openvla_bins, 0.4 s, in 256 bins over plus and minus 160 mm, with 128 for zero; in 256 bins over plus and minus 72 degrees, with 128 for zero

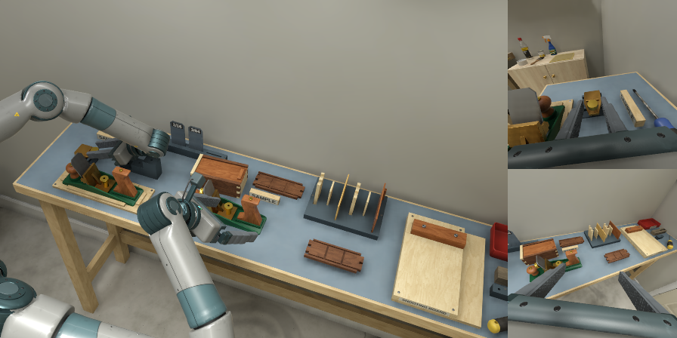R -51 121 1219, 52 12 84, 67 56 -50, 128. L -513 -62 1642, -86 6 51, 35 -67 66, 42. Base. Camera 1200, 4 -69 -72

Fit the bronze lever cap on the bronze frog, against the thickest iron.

128 128 128 128 128 128 255 127 128 128 128 128 128 3 128 128 128
